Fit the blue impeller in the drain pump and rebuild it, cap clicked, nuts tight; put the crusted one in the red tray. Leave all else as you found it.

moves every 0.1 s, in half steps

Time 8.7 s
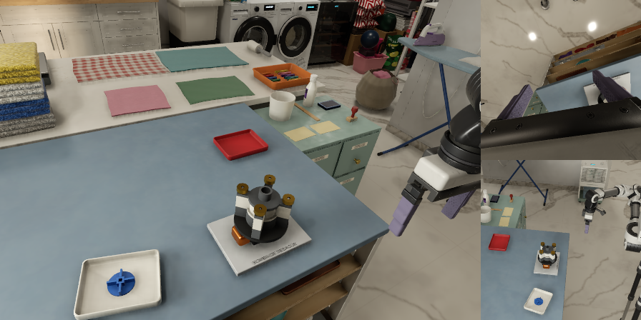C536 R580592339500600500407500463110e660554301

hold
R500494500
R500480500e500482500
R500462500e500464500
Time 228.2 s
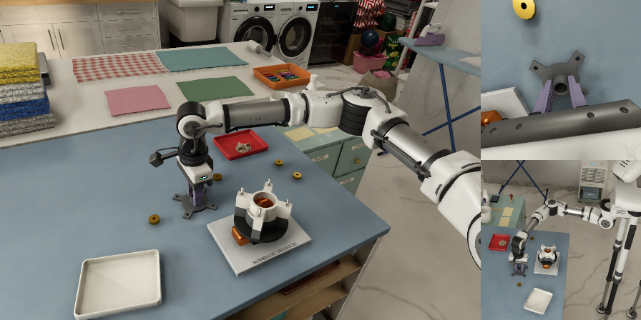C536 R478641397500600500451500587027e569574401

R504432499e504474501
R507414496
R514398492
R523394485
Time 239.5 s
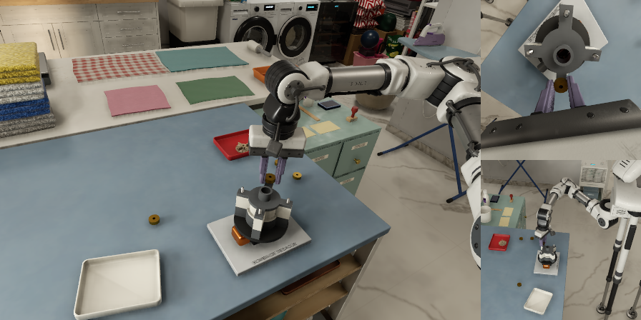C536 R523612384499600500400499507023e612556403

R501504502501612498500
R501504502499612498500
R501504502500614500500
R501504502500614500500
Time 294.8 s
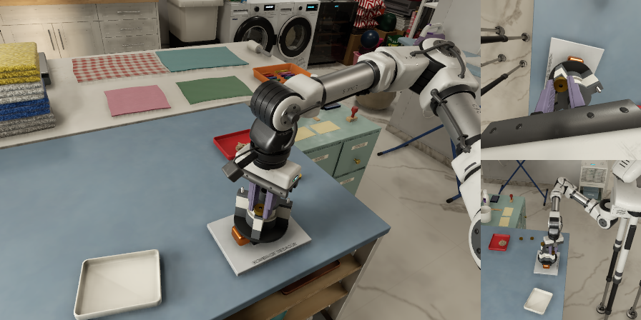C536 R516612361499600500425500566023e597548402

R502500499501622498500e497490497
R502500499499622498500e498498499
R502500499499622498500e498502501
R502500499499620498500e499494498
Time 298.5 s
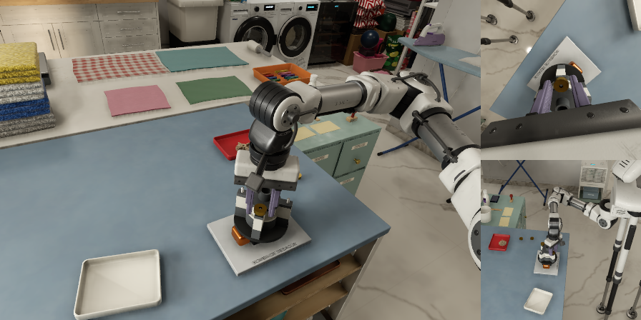C536 R516612361500600500400500499033e594566406

R499500498500380500500e494516502
R500502500500378500500e502490499
R500500500498378501500
R500500500498378501500
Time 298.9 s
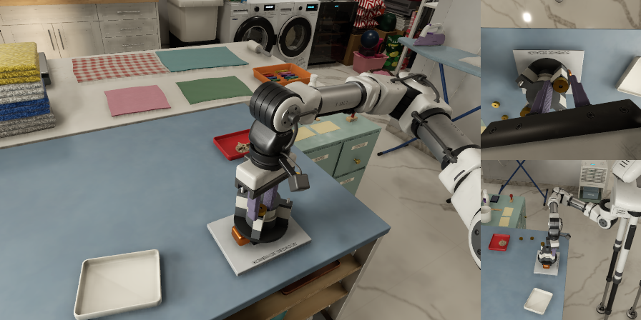C536 R516612360500600500435500424033e594567406

R500500500500380500500e500500500
R500500500500380500500e504482499
R500498500500386500467
R500500500500426500500
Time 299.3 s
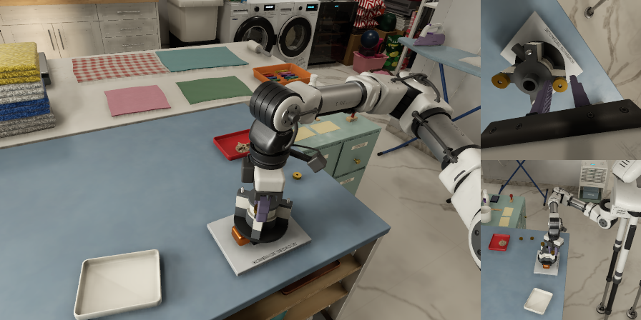C536 R516612360500600500512500401033e594567406

R500502500500470500500
hold
hold
hold
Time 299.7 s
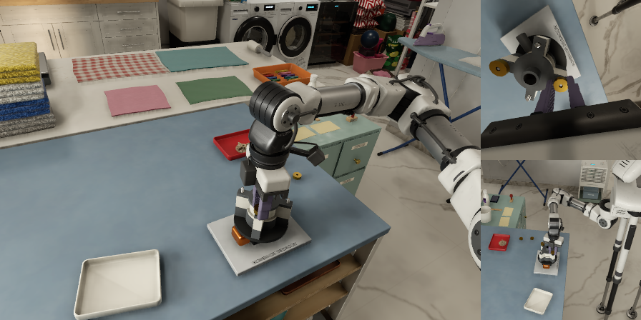C536 R516613361500600500525500403023e593568406

R499500498498508501500
R499500498500548500500
R499500498500592500500
R499500498500616500500
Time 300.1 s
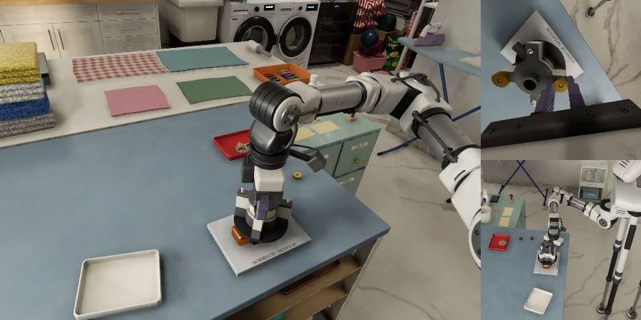C536 R516613361500600500495500400023e594566406

R499500498500620500500
R499500498500620500500
R500500500500622500500
R500500500500622500500
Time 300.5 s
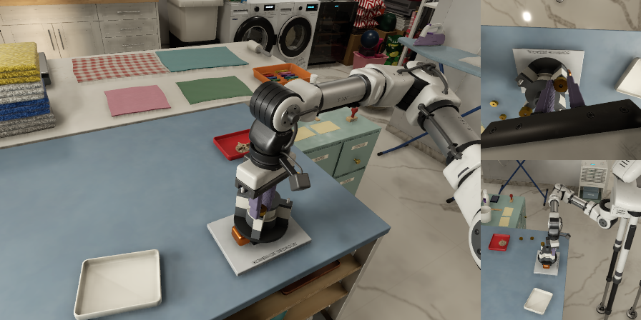C536 R516613361500600500421500438023e595560405

R500500500500622500500
R500498500500622500500
R502498499499622498500
R502498499499620498500
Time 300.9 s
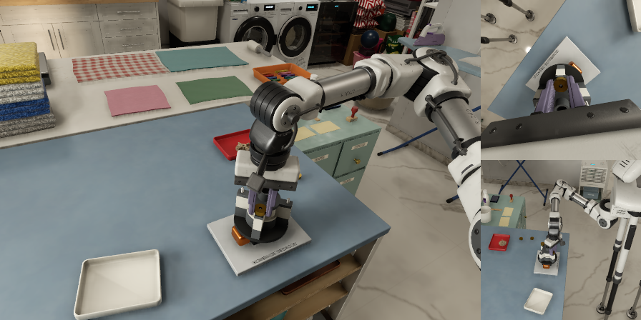C536 R516613361500600500402500519023e596552403

R502498499499620498500
R502498499501622498500e496484495
R502498499501622498500
R502498499499622498500e499494498
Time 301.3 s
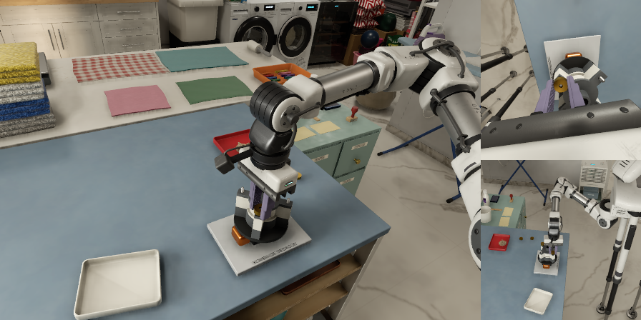C536 R516613360500600500449500586023e597547402

R502498499499622498500e500500500
R502498499499622498500e500498500
R502498499499620498500e499508502
R502498499499620498500
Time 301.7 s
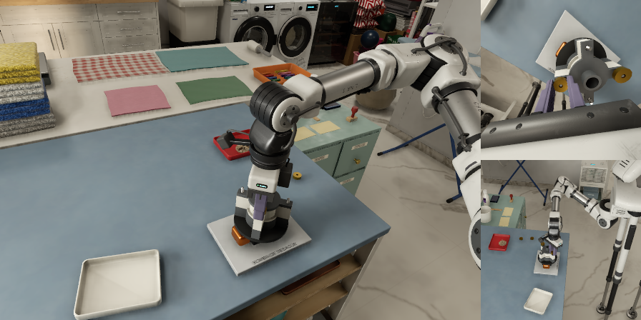C536 R516613361500600500532500595023e597547402

R502498499499622498500e499508502
R502498499499622498500e501502502
R502498499499622498500e500498500
R502498499499622498500e498502501
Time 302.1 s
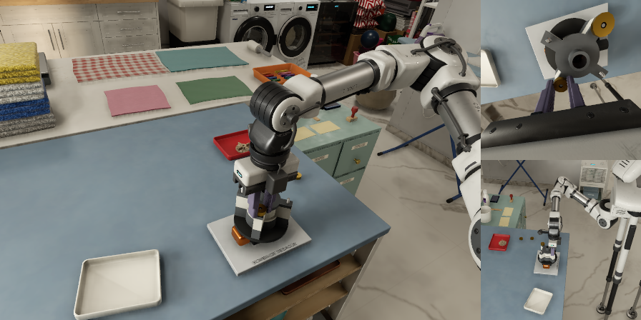C536 R516613361500600500592500538023e597547402

R502498499499622498500
R502498499499620498500e500500500
R502498499499612498510e498502501
R502498499499574498500
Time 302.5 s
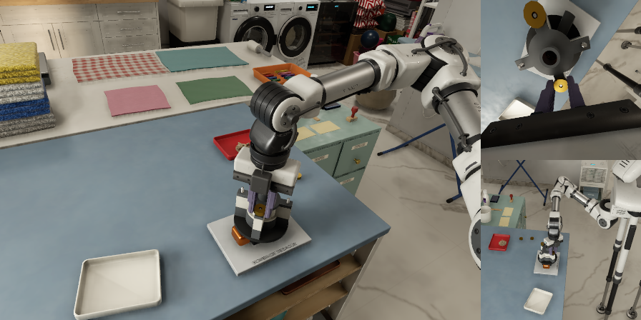C536 R516613361500600500591500457023e597547402

hold
R502498499499506498500
hold
hold
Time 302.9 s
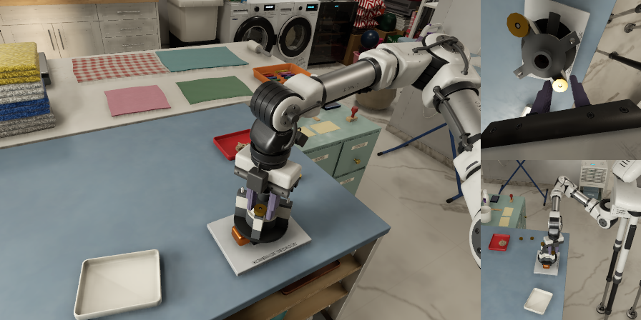C536 R516613360500600500584500445033e597546401

hold
hold
R499500498500456500500
R499500498501412502500
R498502501501390502500e497544513
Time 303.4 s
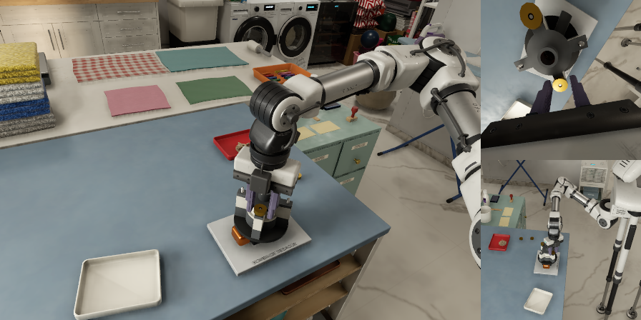C536 R516613360500600500596500472033e597549402

R500500500500388500500
R500500500500388500500
R500500500500388500500
R500500500500388500500e494536508
